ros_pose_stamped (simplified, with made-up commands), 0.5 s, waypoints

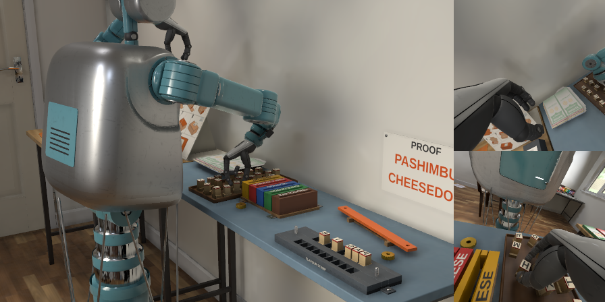R 425 -34 41, -21 -27 -94, -80 60 0, 14, tips 16 26 124, 15 67 126, 7 44 74. L 412 250 429, 0 0 -100, -100 0 0, 39, tips 15 -19 124, 24 -74 125, 6 -74 125. Base. Camera -729 -1403 589, 61 75 -24, 77 -64 -3
right_pose: {position: {x: 0.4252, y: -0.0338, z: 0.0412}, orientation: {x: 0.439, y: -0.882, z: 0.076, w: 0.155}}
right_gripper: {position: 0.0142}
right_thumb: {thumb_x: 0.0156, thumb_y: 0.0263, thumb_z: 0.1243}
right_index: {index_x: 0.0155, index_y: 0.0673, index_z: 0.1257}
right_middle: {middle_x: 0.0066, middle_y: 0.0438, middle_z: 0.0736}
left_pose: {position: {x: 0.4117, y: 0.2503, z: 0.4290}, orientation: {x: 0.707, y: -0.707, z: 0.000, w: 0.001}}
left_gripper: {position: 0.0394}
left_thumb: {thumb_x: 0.0151, thumb_y: -0.0195, thumb_z: 0.1241}
left_index: {index_x: 0.0237, index_y: -0.0739, index_z: 0.1255}
left_middle: {middle_x: 0.0059, middle_y: -0.0739, middle_z: 0.1253}
base: {forward: 0.0000, left: 0.0000, turn_left: 0.000}

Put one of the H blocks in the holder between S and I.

right_pose: {position: {x: 0.4253, y: -0.0338, z: 0.0392}, orientation: {x: 0.440, y: -0.882, z: 0.076, w: 0.154}}
right_gripper: {position: 0.0045}
right_thumb: {thumb_x: 0.0146, thumb_y: 0.0304, thumb_z: 0.1245}
right_index: {index_x: 0.0155, index_y: 0.0589, index_z: 0.1259}
right_middle: {middle_x: 0.0066, middle_y: 0.0438, middle_z: 0.0738}
left_pose: {position: {x: 0.4117, y: 0.2501, z: 0.4291}, orientation: {x: 0.707, y: -0.707, z: 0.000, w: 0.001}}
left_thumb: {thumb_x: 0.0152, thumb_y: -0.0192, thumb_z: 0.1242}
left_index: {index_x: 0.0238, index_y: -0.0732, index_z: 0.1256}
left_middle: {middle_x: 0.0059, middle_y: -0.0741, middle_z: 0.1253}
base: {forward: -0.0001, left: -0.0001, turn_left: 0.000}
